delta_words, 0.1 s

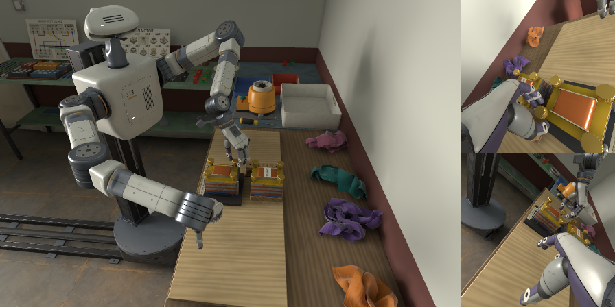R -87 664 515, 0 100 0, 11 0 99, 96, tips 15 -10 123, 24 103 125, 6 105 125, -10 40 66, -21 39 60. L 9 675 834, -1 100 0, -74 -1 68, 34, tips 15 -22 125, 24 -71 125, 6 -71 125, -10 -41 66, -21 -39 60. Base. Camera 807, -1 61 79, 100 2 0

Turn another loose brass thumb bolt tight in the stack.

R left 1 near 1 tipaway 0t500500500i500502500m500500500r500500500l500500500 L near 1 ccw 28 close 1t500500500i500499500r500500499l500500500 B500500500
